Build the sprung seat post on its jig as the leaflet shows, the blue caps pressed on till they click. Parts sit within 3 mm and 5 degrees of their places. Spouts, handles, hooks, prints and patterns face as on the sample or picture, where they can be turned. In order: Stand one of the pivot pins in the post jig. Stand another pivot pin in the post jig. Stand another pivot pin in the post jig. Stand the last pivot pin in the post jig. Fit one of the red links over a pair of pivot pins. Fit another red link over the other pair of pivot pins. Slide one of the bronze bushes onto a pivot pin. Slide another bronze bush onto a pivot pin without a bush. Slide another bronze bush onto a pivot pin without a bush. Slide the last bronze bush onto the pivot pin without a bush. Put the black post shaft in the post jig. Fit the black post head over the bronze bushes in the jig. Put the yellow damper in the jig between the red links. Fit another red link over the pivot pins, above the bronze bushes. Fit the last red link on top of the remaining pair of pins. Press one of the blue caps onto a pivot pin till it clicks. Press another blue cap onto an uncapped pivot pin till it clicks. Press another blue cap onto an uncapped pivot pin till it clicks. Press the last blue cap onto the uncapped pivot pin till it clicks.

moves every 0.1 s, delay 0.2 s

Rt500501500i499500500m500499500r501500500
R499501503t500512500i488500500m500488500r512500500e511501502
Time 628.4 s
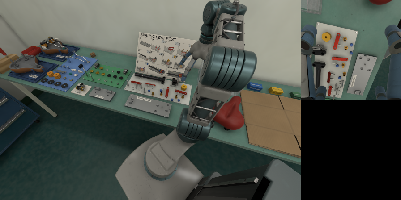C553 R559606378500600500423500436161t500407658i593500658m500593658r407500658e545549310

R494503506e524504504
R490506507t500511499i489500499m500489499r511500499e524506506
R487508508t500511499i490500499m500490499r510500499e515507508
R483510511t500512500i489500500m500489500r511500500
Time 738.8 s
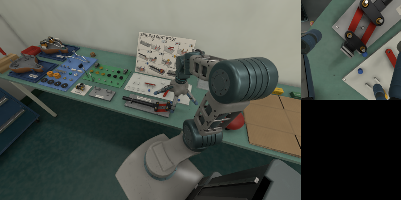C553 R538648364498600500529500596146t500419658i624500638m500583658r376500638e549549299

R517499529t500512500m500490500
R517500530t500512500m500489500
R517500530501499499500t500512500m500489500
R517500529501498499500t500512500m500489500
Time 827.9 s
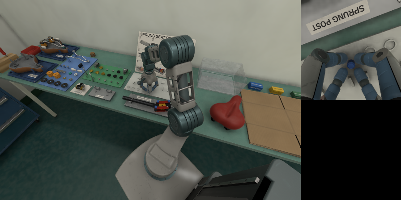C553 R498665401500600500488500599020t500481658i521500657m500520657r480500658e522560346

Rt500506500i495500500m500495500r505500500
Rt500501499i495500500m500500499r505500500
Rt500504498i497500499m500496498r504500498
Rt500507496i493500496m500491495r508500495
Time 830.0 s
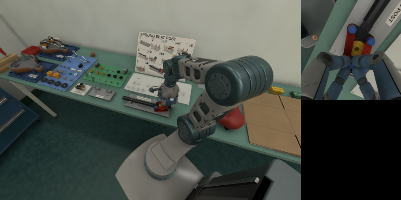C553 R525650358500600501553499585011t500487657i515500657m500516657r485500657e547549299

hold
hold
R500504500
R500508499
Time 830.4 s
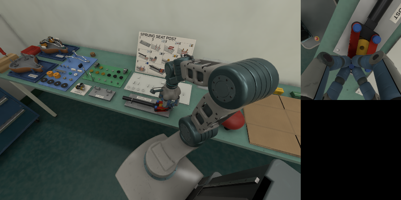C553 R526650356500600500554500584011t500487657i515500657m500516657r485500657e549549297

R500509499
R500508500
hold
R500502500
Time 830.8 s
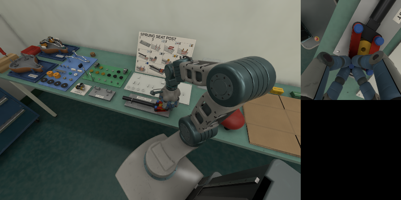C553 R526653356500600500554500584011t500487657i515500657m500516657r485500657e548549299

hold
hold
R500504500t500508496i488501494m500485493r513501493
R500508500t500516491i476501485m500474484r524501485
R500510500t500525484i465501474m500462472r536501473
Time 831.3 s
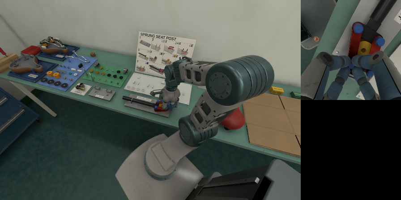C553 R526654356500600500554500584011t500487657i515500657m500516657r485500657e548549299

R500513499t500526483i463501472m500461470r537501471
R500514499t500526482m500462471
R500515499
R501516499t500525483i464500473
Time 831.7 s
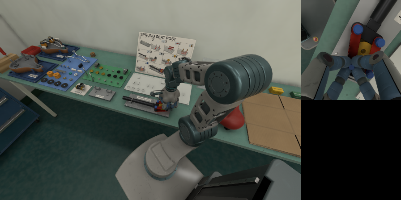C553 R526655357500600501554500584009t500488656i514500656m500516657r486500656e547549301

R501514499
R501509499
R501504499
R501500499
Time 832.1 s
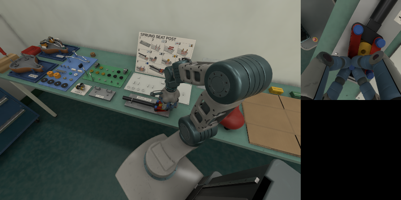C553 R526655357499600501554499584009t500488656i514500656m500516657r486500656e548549301

R500498500
R500498500
Rt500518489i472500479m500471479r527500480
Rt500519488i471500478m500471478r528500479
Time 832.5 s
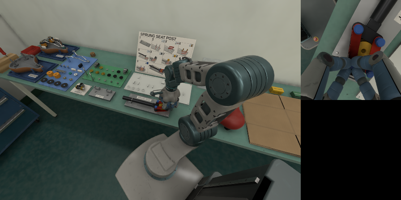C553 R526654356500600501554500584000t500492654i510500654m500510655r492500654e548549299

Rt500493503i502500503m500506503r498500503
R500500500500500500500t500493503i501500503r498500503
Rt500494503i503500503m500506503r495500503
Rt500503499i496500497m500495498r505500497
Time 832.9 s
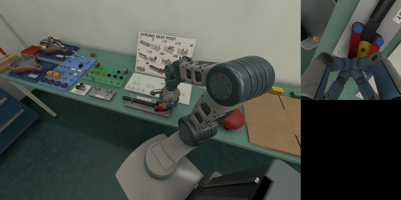C553 R526653356500600500554500584000t500491654i510500655m500510654r490500655e548549299

hold
R500500500i496500497m500493497
hold
hold
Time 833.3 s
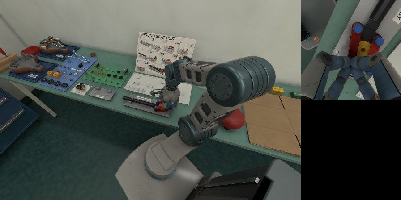C553 R526653356500600500554500584006t500488656i511500656m500513656r489500656e548549299

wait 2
Rt500501499i498500498m500498498r502500498
Rt500493500i506500500m500506500r494500500
Rt500486501i515500501m500514501r485500501
Rt500485502i516500503m500515502r484500502
Rt500490501i512500502
Rr494500501
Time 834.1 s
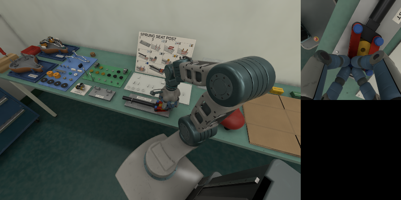C553 R526653356500600500554500584023t500478657i520500656m500520656r481500656e548549299

hold
hold
R500494500
R500484500
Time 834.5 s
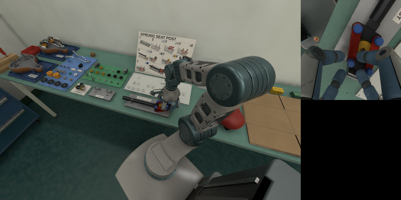C553 R526653356500600500554500584038t500472657i528500658m500528658r472500658e548549299

R500471500
R500459500
R500454500
R500456500
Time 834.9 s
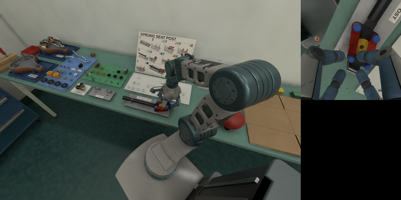C553 R526644356500600501554500584038t500471657i528500658m500528658r472500658e550550292

R500469500499500499500
R500486500
hold
hold
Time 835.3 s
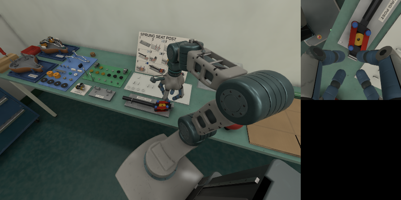C553 R526628356500600501554500584038t500471657i528500658m500528658r472500658e552551289

hold
hold
hold
hold
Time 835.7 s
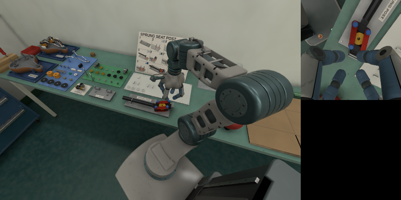C553 R526628356500600500554500584038t500471657i528500658m500528658r472500658e552551289

hold
hold
hold
hold
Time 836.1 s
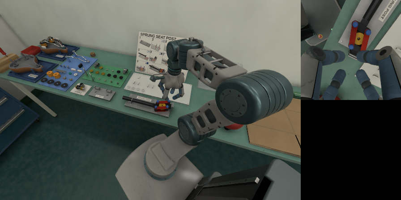C553 R526628356500600500554500584038t500471657i528500658m500528658r472500658e552551289

done
